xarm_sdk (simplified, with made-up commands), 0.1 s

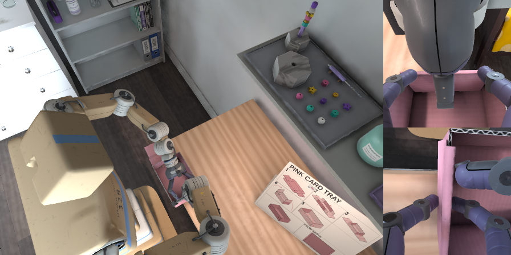R 347 -90 798, -1 14 -99, -3 99 14, 10, tips 0 -17 146, 0 9 143. L 345 -79 848, 3 -80 -60, -100 -4 0, 75, tips 0 46 146, 0 -45 146. Base. Camera 191 -344 2058, 25 40 -88, 88 -48 3
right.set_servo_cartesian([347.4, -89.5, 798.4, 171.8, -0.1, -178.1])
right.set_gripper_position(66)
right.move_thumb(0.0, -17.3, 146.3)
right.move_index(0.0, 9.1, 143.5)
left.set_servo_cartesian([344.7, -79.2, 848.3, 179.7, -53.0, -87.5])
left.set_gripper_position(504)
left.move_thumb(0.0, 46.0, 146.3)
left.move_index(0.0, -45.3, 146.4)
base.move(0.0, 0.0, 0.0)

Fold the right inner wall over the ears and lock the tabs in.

right.set_servo_cartesian([347.5, -90.9, 798.1, 170.7, 0.0, -178.1])
right.set_gripper_position(0)
right.move_thumb(0.0, 6.7, 135.3)
right.move_index(0.0, -14.9, 130.5)
left.set_servo_cartesian([344.8, -80.9, 848.0, 179.7, -53.0, -87.5])
left.set_gripper_position(505)
left.move_thumb(0.0, 46.1, 146.3)
left.move_index(0.0, -45.7, 146.4)
base.move(0.1, -0.2, 0.0)
